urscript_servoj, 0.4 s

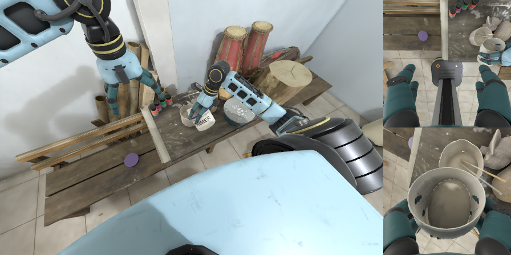R joints 16 44 -19 113 65 -100 99, 412 -222 145, -3 30 -95, 43 -86 -28, 92, tips 19 -54 131, 19 54 131, -19 53 131, -19 -53 132. L joints 104 18 -82 97 -75 100 -9, 404 1 380, 0 0 -100, 0 -100 0, 112, tips 19 66 131, 19 -66 131, -19 -66 131, -19 66 131. Torso joints 522. Camera 112 -30 663, 43 -21 -88, -44 -90 0
servoj([0.2732, 0.7678, -0.3307, 1.9749, 1.1326, -1.7396, 1.7258]) # right
rq_move(45) # right
set_thumb([0.019, -0.054, 0.131]) # right
set_index([0.019, 0.054, 0.131]) # right
set_middle([-0.019, 0.053, 0.131]) # right
set_ring([-0.019, -0.053, 0.132]) # right
servoj([1.8214, 0.3057, -1.4353, 1.6866, -1.3060, 1.7492, -0.1496]) # left
rq_move(0) # left
set_thumb([0.019, 0.066, 0.131]) # left
set_index([0.019, -0.066, 0.131]) # left
set_middle([-0.019, -0.066, 0.131]) # left
set_ring([-0.019, 0.066, 0.131]) # left
set_torso([0.522])

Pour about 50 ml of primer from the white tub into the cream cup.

servoj([0.5447, 0.7240, -0.5488, 1.7418, 1.2475, -1.8972, 1.8004]) # right
rq_move(79) # right
set_thumb([0.019, -0.027, 0.131]) # right
set_index([0.019, 0.015, 0.129]) # right
set_middle([-0.019, 0.015, 0.130]) # right
set_ring([-0.019, -0.015, 0.130]) # right
servoj([1.8228, 0.3060, -1.4339, 1.6869, -1.3041, 1.7505, -0.1489]) # left
